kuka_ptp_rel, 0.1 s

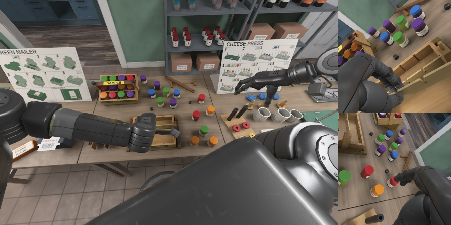R joints 104 131 -93 125 107 -70 -34, 197 -475 1073, 0 0 -100, 89 45 0, 96, tips 15 -12 123, 23 106 124, 6 106 125, -10 40 67, -21 39 60. L joints 88 3 -117 118 32 -78 108, 326 -86 928, 9 1 -100, -91 40 -8, 0, tips 15 -39 124, 24 -52 125, 7 -54 125, -10 -42 56, -22 -41 51. Torso joints 379. Base. Head -27 56. Camera 53 -37 1459, 50 -25 -83, -45 -89 0

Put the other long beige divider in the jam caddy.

R: PTP_REL {A1 0.01, A2 -0.01, A3 -0.05, A4 -0.09, A5 0.02, A6 0.01, A7 -0.08}
L: PTP_REL {A1 -0.45, A2 0.24, A3 0.15, A4 -0.06, A5 -0.32, A6 -0.11, A7 -0.36}
L: GRIP(0.2)
